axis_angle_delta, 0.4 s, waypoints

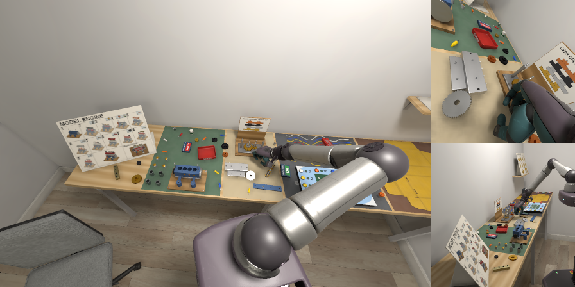R 472 -244 47, 2 1 -100, 90 44 2, 9, tips 17 30 106, 18 64 108, 6 43 73, -10 40 65, -22 39 59. Base. Camera 15 132 879, 61 -16 -78, -25 -97 0

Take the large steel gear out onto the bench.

position: -1.2 1.2 4.2; rotation: 0.74 0.48 0.47 0.1; gripper: 1.5; thumb: 0.0 -0.4 0.0; index: -0.1 0.4 0.0; middle: 0.0 0.0 0.1; ring: 0.0 0.0 0.0; little: 0.0 0.0 0.0
base: 0.0 0.0 0.0
